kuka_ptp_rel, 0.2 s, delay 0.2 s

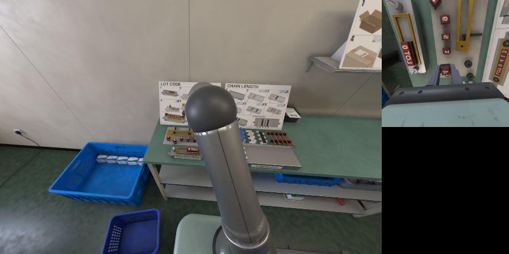R joints -44 31 -35 101 21 54 88, 532 151 94, 1 0 -100, 100 4 1, 25. Torso joints 458. Camera 14 157 652, 71 7 -70, 9 -100 0

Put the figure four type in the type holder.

PTP_REL {A1 -5.45, A2 -2.65, A3 -0.19, A4 3.94, A5 -1.34, A6 -1.71, A7 5.88}
GRIP(0.3)
